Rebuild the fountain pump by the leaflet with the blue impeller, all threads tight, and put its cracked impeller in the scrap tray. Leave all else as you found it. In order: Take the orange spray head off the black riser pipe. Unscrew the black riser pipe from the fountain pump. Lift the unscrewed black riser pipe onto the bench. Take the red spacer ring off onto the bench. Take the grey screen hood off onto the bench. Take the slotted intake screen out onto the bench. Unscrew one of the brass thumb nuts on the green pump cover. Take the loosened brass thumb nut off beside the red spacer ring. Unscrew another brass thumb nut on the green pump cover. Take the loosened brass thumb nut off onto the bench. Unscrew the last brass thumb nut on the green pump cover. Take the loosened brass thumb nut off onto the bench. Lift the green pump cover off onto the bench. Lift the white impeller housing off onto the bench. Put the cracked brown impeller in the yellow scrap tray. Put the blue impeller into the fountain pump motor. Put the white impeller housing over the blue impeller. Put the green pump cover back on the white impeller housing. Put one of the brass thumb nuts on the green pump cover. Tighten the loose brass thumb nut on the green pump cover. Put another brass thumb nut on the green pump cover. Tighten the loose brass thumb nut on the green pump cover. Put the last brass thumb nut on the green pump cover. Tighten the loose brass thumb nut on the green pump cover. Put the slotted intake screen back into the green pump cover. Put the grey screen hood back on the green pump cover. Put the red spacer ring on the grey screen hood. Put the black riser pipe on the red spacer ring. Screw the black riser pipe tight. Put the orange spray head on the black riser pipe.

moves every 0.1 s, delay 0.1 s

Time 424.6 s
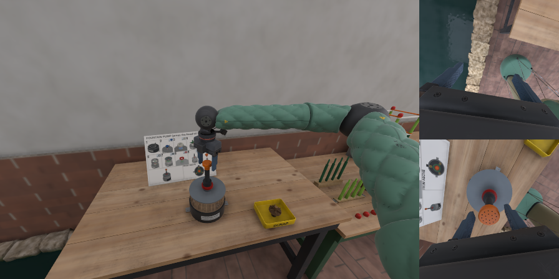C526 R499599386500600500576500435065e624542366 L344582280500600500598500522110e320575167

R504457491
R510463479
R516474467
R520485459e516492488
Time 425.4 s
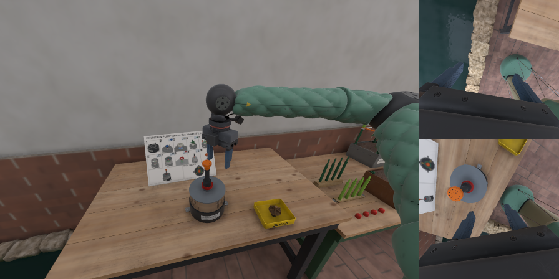C526 R510580361499600501576501435065e636532357 L344581280500600500598500522110e319575167

R509500480
R505500490
hold
R501499499
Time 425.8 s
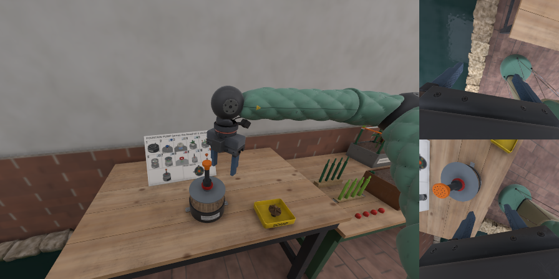C526 R513580354500600500576501435065e639533354 L344582281500600500598500522110e319575167

hold
hold
hold
hold
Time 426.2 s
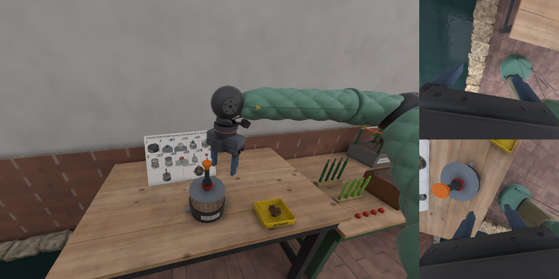C526 R513580354500600500576500435065e639533354 L344582281500600500598500522110e319575167

hold
hold
hold
hold
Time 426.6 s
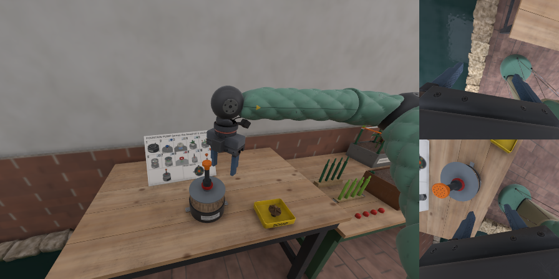C526 R513580354500600500576500435065e639533354 L344581281500600500598500522110e319575167

done
